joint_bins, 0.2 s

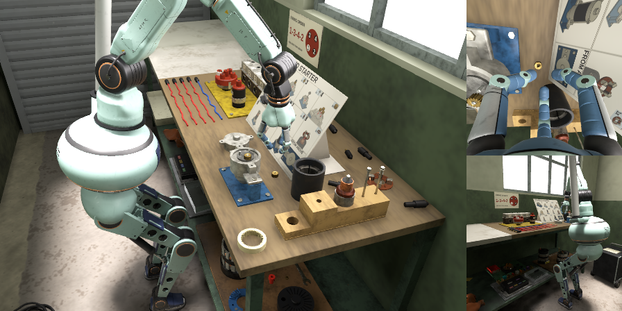R joints 39 24 103 18 45 -28, 381 -293 888, 9 6 -99, 92 -40 5, 29, tips 0 -23 146, 20 11 147, -19 11 147. Torso joints 216. Base. Camera -45 -1213 1509, 25 80 -55, 96 -29 0

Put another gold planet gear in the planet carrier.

122 143 124 115 119 151 53 128 128 128 128 128 128 128 128 128 128 128 128 128
